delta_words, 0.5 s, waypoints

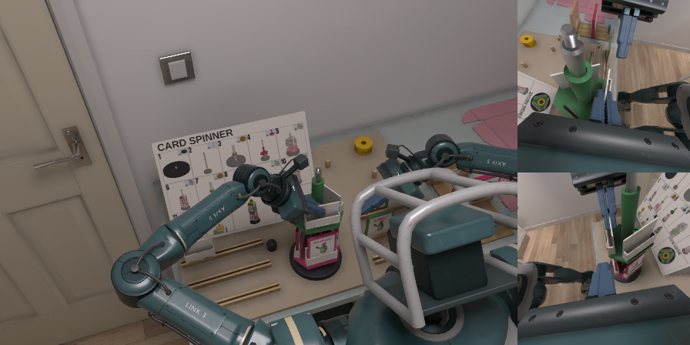R 189 939 763, -76 61 -23, -29 0 96, 0. L 81 938 762, 69 70 16, 22 2 -98, 2. Base. Camera 1202, -4 73 69, 100 6 0

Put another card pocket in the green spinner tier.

R away 1 open 1 L down 6 close 2 B500500500
